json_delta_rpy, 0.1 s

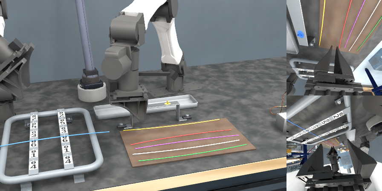R 198 -241 993, 16 61 -78, -94 33 7, 75. L 359 50 921, -1 -6 -100, 99 -14 -1, 13. Camera 1214 -282 1377, -86 34 -39, 37 93 -2

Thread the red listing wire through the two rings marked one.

{"left": {"position": {"x": 3.7, "y": 14.9, "z": -0.7}, "rotation": {"roll": 4.1, "pitch": -0.5, "yaw": 0.0}}}
